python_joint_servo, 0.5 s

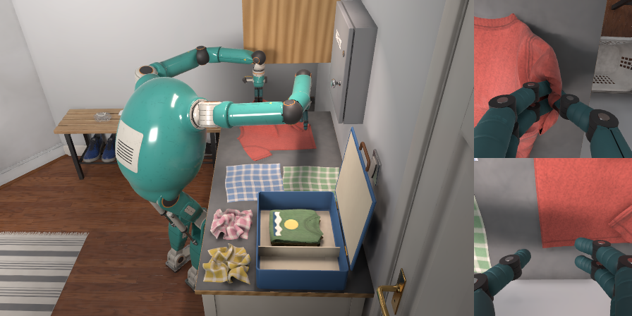R joints 92 87 -63 100 94 -89 -11, 510 -375 138, 6 -5 -100, 69 72 0, 50, tips 0 -34 145, 12 33 147, -12 33 147. L joints 114 26 -74 67 -87 92 108, 544 -45 124, 0 1 -100, 74 67 0, 0, tips 0 6 146, 12 -6 148, -12 -5 147. Torso joints 420. Base. Camera -849 -1404 1187, 54 60 -59, 72 -69 -4
right.servo_j([1.597, 1.518, -1.107, 1.740, 1.641, -1.556, -0.185])
right.gripper.move(0.050)
right.move_thumb(0.000, -0.034, 0.145)
right.move_index(0.012, 0.033, 0.147)
right.move_middle(-0.012, 0.033, 0.147)
left.servo_j([1.983, 0.448, -1.286, 1.176, -1.524, 1.613, 1.893])
left.gripper.move(0.000)
left.move_thumb(0.000, 0.006, 0.146)
left.move_index(0.012, -0.006, 0.148)
left.move_middle(-0.012, -0.005, 0.147)
torso.move(0.420)
base.move(0.000, 0.000, 0.000)

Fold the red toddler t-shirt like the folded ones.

right.servo_j([1.600, 1.449, -1.114, 1.690, 1.620, -1.550, -0.042])
right.gripper.move(0.035)
right.move_thumb(0.000, -0.024, 0.145)
right.move_index(0.012, 0.028, 0.147)
right.move_middle(-0.012, 0.023, 0.147)
left.servo_j([1.983, 0.448, -1.286, 1.175, -1.525, 1.613, 1.890])
left.move_thumb(0.000, -0.019, 0.132)
left.move_index(0.012, 0.013, 0.137)
left.move_middle(-0.012, 0.014, 0.138)
